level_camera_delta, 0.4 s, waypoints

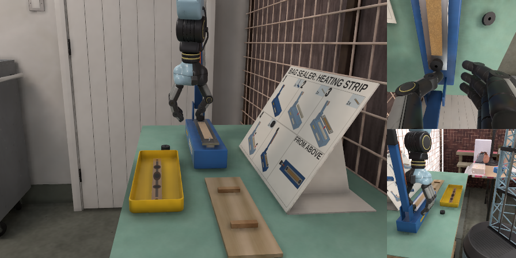R -9 237 1077, -1 99 15, -100 1 -9, 41, tips 0 -32 175, 30 32 178, 0 33 178, -30 33 178. Camera 1094, 0 27 96, 100 -2 0

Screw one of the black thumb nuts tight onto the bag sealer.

R532500478495500502501t500499501i500499500m500498500r500498500
